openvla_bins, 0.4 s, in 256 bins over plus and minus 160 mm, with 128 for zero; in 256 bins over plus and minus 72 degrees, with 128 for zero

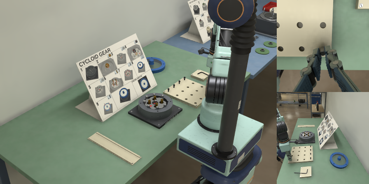R 379 -38 1935, 0 84 55, 41 -50 77, 11. Base. Camera 1064, 0 -84 -55

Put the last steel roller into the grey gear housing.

128 115 120 128 128 128 0 128 128 128
